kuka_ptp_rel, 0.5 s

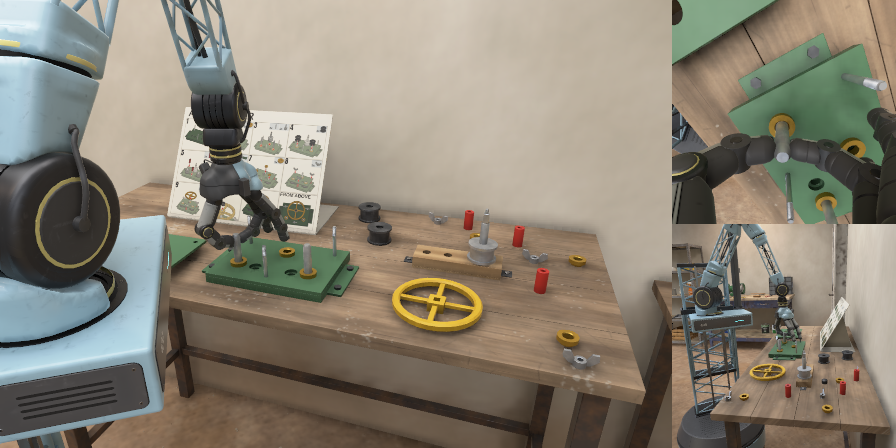R joints -55 23 5 135 -8 21 43, 289 393 70, 2 1 -100, 91 42 2, 10, tips 0 -19 157, 30 94 176, 0 14 159, -30 95 176. Torso joints 497. Base. Camera 244 -537 510, 24 88 -40, 96 -27 -1

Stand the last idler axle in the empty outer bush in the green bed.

PTP_REL {A1 0.04, A2 0.07, A3 -0.02, A4 0.06, A5 -0.03, A6 -0.12, A7 -0.02}
GRIP(15.4)
SET_thumb({thumb_x 0.0, thumb_y -10.7, thumb_z 3.4})
SET_middle({middle_x 0.0, middle_y 17.4, middle_z 8.5})
